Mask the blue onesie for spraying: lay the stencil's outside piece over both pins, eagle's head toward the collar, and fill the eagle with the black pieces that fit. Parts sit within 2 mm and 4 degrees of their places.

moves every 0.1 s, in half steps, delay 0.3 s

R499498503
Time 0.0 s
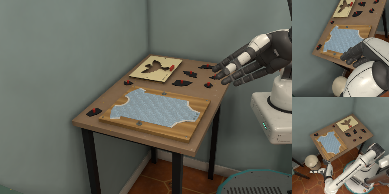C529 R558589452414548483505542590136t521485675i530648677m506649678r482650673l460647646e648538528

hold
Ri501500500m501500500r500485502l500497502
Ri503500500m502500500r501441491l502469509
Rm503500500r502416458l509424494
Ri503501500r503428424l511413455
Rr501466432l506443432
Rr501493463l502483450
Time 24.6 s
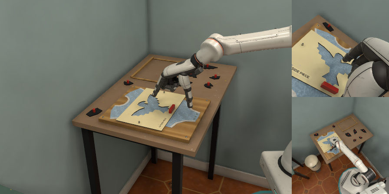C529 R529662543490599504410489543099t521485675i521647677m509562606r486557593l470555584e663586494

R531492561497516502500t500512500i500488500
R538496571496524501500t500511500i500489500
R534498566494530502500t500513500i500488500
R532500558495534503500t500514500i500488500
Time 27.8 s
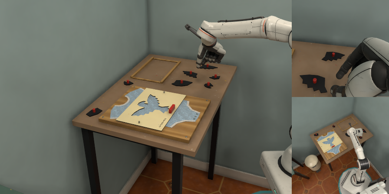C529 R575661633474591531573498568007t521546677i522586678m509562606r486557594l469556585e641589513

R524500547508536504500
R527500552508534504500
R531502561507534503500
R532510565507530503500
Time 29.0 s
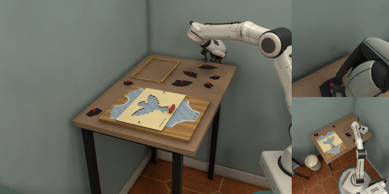C529 R589669662489587549597500524007t521546677i522586678m509562606r486557594l469556585e627601536

hold
hold
R499498496
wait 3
R501504502
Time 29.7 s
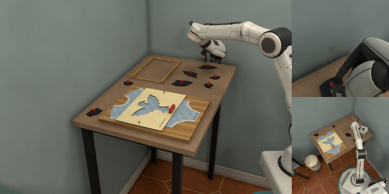C529 R589669661489587549597500524007t521546677i522586678m509562606r486557594l469556585e627601536

R503514508
R503522515
R502524518t500502500i500499500
R500524514t500504499m500500499r500500499l501500499
R501522509t500502500m499500500r500500501l501500500
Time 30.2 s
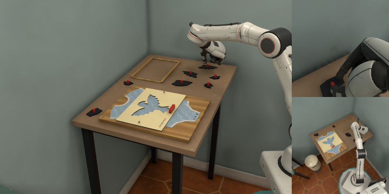C529 R589672664489587549597500524007t521546677i522586678m509562606r486557594l469556585e626603538

R501516504t500502500i500499500m500500499r500500499l501500499
R503512501t501505499i501496499m500500496r500501496l500500497
R502508499t500499500i500499500m501500500r500500499l500499500
Rt499497501i500501501m500500501r500500501
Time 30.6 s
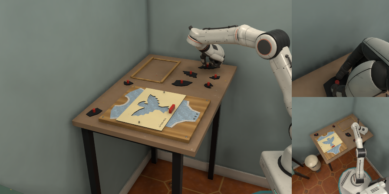C529 R589677666488587549597500524003t522549676i522585678m508562605r486557594l470556585e625605541

Ri499503501l500500502
Rt497495501
Rt497495501r500500501
R501500497i499503501
R498496497t498499501i500500501
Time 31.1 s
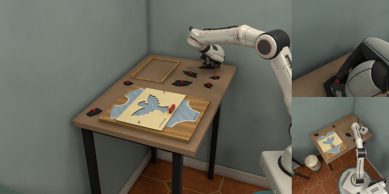C529 R589677666488586549597500524001t523550676i522584678m509562605r486557593l469556585e625605541

R498496497t499503500i501495500
Rt500505500i501493500
Rt500506500i501493500
Rt500501500i500498499
Rt500504498i501495497m500500498r500500498l501500498
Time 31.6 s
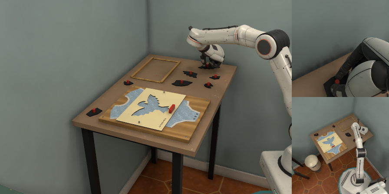C529 R589677666488587549597500524000t522551677i523582679m509562605r486557594l469556585e625605541

Rt500505497i501494497m500500495r500500496l501501496
Rt500505498r500500496
Ri500495499m500500495r500500496l501501496
Ri500496499m500500496r500501496l500500497
